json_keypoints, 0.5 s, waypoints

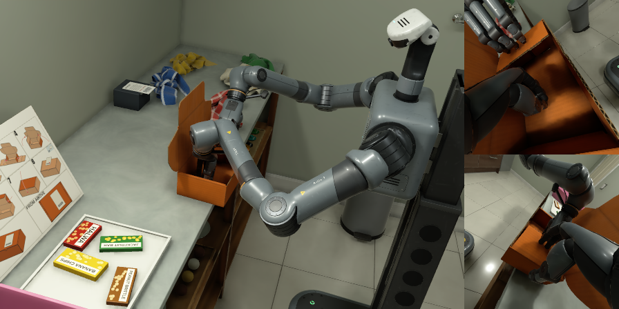R 543 -78 900, 0 9 -100, 3 100 9, 62, tips 17 7 123, 27 86 124, 6 86 124, -16 87 121. L 567 72 818, -2 16 -99, -16 97 16, 0, tips 16 -41 123, 24 -52 123, 6 -50 124, -13 -51 121. Base. Camera 193 1368 1723, 20 -84 -51, -95 -29 11
{"right": {"points": [543.5, -88.3, 1019.3, 541.7, -118.8, 896.2, 544.4, -36.7, 903.4], "thumb": [17.0, 7.2, 123.2], "index": [27.2, 86.2, 124.3], "middle": [5.6, 86.0, 124.4], "ring": [-16.1, 86.6, 120.8]}, "left": {"points": [569.0, 53.1, 936.3, 565.3, 82.2, 819.5, 568.5, 62.7, 816.2], "thumb": [16.0, -41.3, 122.9], "index": [24.0, -52.2, 122.8], "middle": [5.6, -50.3, 123.9], "ring": [-12.9, -51.2, 121.1]}, "base": [0.0, 0.0, 0.000]}

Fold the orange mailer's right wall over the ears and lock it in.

{"right": {"points": [546.1, -78.7, 1020.5, 543.8, -109.9, 897.6, 546.5, -27.7, 904.4], "thumb": [16.8, 7.2, 123.2], "index": [26.8, 86.1, 124.1], "middle": [5.6, 86.8, 124.6], "ring": [-15.8, 86.8, 121.5]}, "left": {"points": [569.1, 55.6, 928.5, 564.9, 85.9, 812.0, 568.2, 65.8, 808.5], "thumb": [16.1, -43.7, 122.2], "index": [24.0, -54.7, 124.4], "middle": [5.6, -49.8, 123.8], "ring": [-13.0, -51.2, 121.1]}}
